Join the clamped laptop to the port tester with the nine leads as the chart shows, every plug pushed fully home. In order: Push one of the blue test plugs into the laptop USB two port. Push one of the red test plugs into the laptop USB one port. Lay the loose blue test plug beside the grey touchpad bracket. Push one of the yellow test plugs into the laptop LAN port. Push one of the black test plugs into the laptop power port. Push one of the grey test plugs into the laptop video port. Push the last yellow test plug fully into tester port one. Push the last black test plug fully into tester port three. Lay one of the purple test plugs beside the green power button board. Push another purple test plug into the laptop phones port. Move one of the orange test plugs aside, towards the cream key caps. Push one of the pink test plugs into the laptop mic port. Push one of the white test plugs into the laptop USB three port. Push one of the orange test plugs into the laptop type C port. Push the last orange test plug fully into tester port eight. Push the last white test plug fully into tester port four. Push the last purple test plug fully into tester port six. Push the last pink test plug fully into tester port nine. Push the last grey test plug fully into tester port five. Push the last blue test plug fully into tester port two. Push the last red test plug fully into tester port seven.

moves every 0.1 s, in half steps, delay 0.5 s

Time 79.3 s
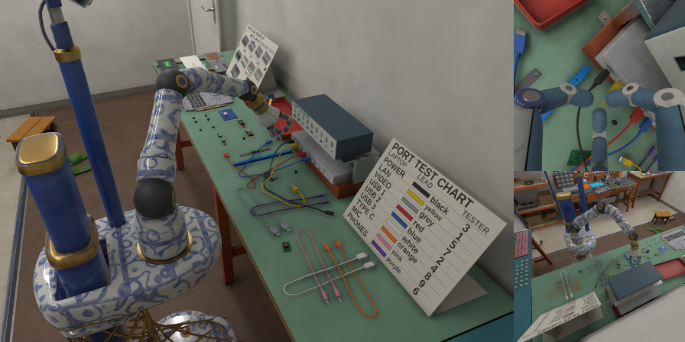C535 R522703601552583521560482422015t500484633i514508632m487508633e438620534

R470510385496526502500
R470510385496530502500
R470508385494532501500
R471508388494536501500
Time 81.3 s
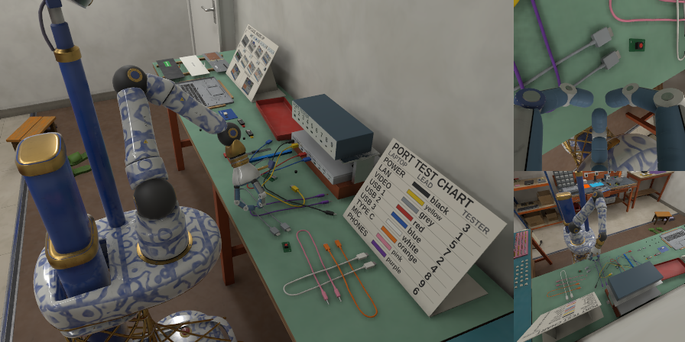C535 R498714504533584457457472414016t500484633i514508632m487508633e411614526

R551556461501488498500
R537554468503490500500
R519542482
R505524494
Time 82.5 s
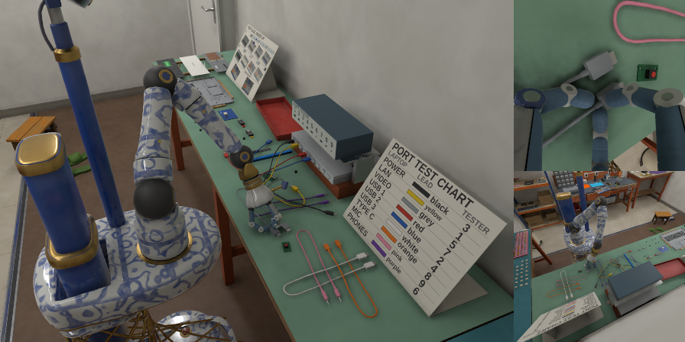C535 R509728496536584461464474410015t500485632i514508632m488509632e431617531

Rt500505500m504496500
Rt500505500i500501500m505497499
Rt500503497i495498497m505497496
Rt500504497i493497497m506496496
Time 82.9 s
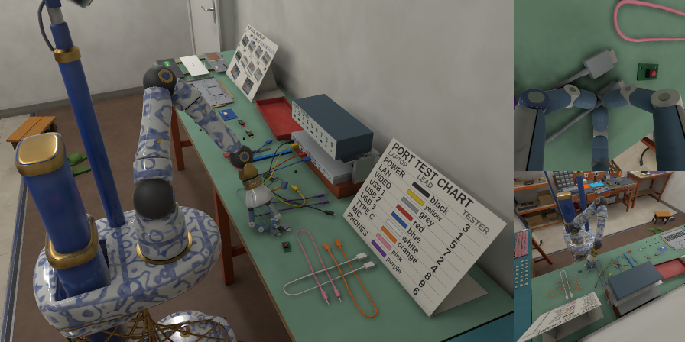C535 R509728496536584460464473410010t500488633i513507633m489508633e431617531

hold
R503502500i494497498m506496496
R503498500
R503492500
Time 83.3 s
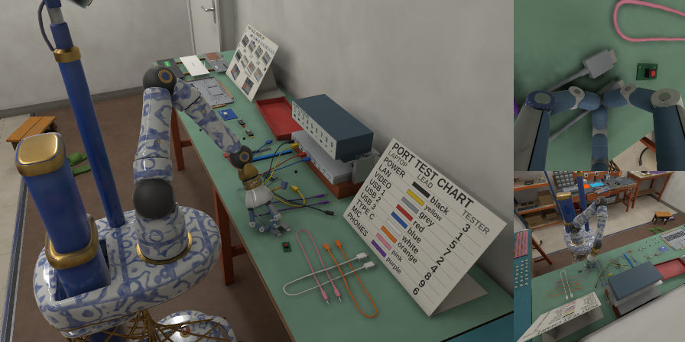C535 R509728496536584460464473411006t500493633i513507633m491506634e430617531

R501484498t500505496i496497498m507495495
R498478499t500506496i497498498m508494494
R498476499i496498498
R500478500t500507495i496497497m509494493
R500486500i495497497m510493493
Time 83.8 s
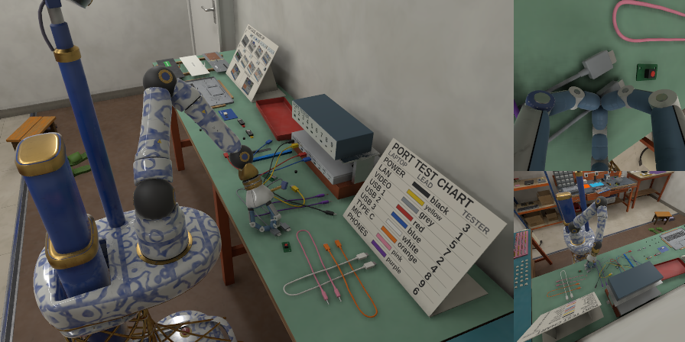C535 R509728496536584460464473411004t500492633i510506631m491506633e430617532

R500494500t500508495i494496496m510493492
Rt500508494i494496495m511492491
Rt500509493i493496494m512492490
R500496500t500510493i492495494m512491490
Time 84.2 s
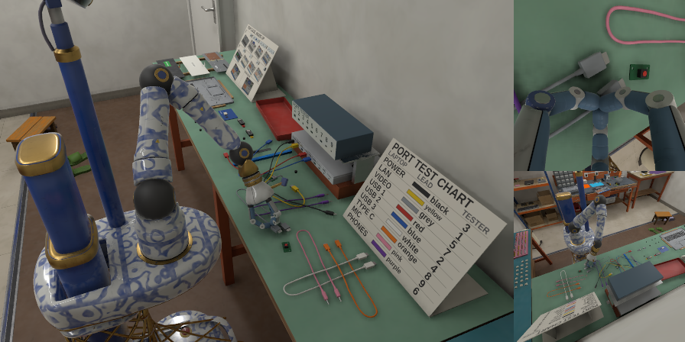C535 R509725496537584460464473410001t500492633i507504630m492506633e428615530

R502474501m513491489
R501448506500494500500t500511492i491494493m514490488
R501424521498480499500
R500412538498464499500t500512491i490493491m515489486
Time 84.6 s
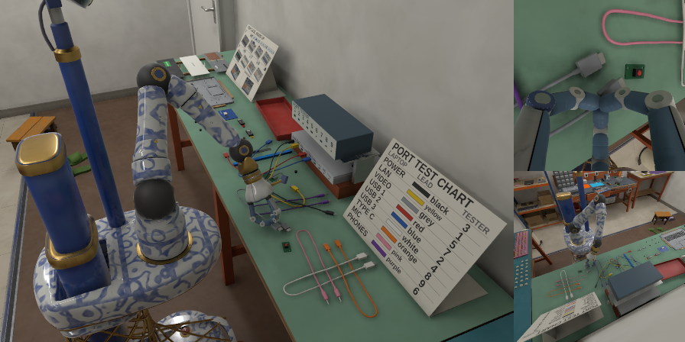C535 R509722496537584460464473411001t500493633i506504630m492506633e427614529

R502420552498452499500i489493491
R505436562498444499500t500513490i488493490m516488485e470454428
R508450575497440498500e486460433
R508456585498440499500i487492489m517488484e498466440
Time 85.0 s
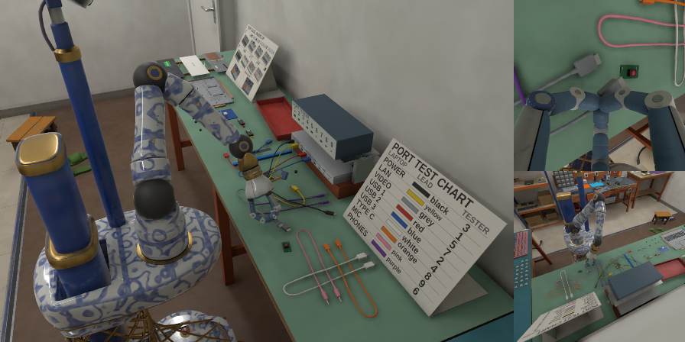C535 R509717496537584461466473410000t500493633i506504630m493507633e424611526

R509464596498444499500t500514489i487491488m518487483e512474456
R510474607500446497500e525480471
R511484613501450498500t500515488i485491487m519487482e533490490
R511492615501456498500t500516487i485491486m520486480e538498507
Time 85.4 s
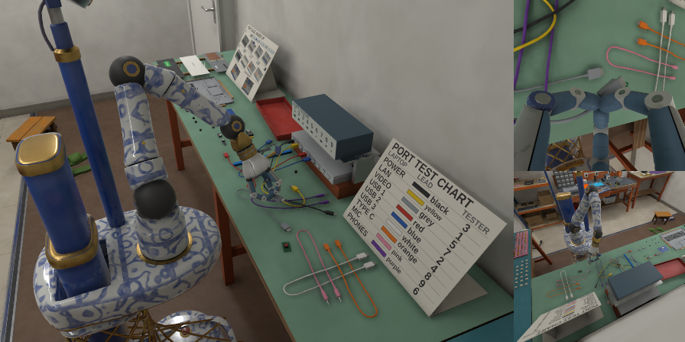C535 R510703505546584472490473404000t500493633i506504630m493507633e414602512

R512500618501460498500i484490485e541504522
R512506618503464500500t500517486i484490484m521486478e541512532
R512514618502468501500e541520542
R511522615502472501500t500518485i483489483m522485477e541528548
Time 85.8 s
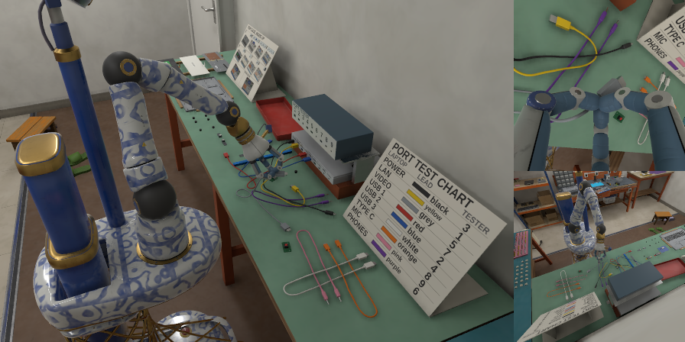C535 R512694527555583494534471410000t500493633i506504630m493507634e416596503

R511532613503478500500e540534556
R510536604503484500500t500518484i481488481m523484475
R508534585503488500500
R506528561t500519483i480488480m524483474
